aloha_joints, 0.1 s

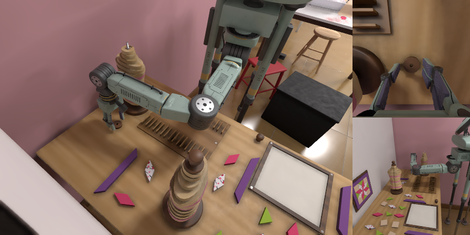R joints -2 84 83 93 -84 -98 11, 623 -378 25, 0 0 -100, 98 -19 0, 54. Torso joints 592. Base. Camera 1019 59 695, -61 -23 -76, -42 91 6
[-0.039, 1.462, 1.444, 1.616, -1.469, -1.704, 0.194, 0.45, 0.592, 0.000, 0.000, 0.000]

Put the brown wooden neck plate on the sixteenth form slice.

[-0.041, 1.447, 1.455, 1.619, -1.453, -1.693, 0.195, 0.45, 0.592, 0.000, 0.000, 0.000]
